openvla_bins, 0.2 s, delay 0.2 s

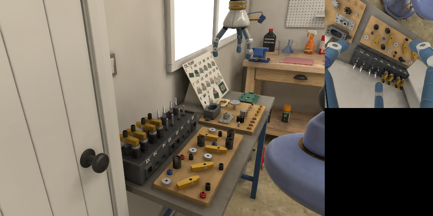R 267 -208 927, 4 92 40, -51 36 -78, 118, tips 0 -67 147, 58 34 147, -58 34 147. Base. Camera 594, -3 -92 -40

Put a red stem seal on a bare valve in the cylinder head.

108 150 131 129 125 127 165 128 132 128 124 125 128 132 125 128 128 128 128
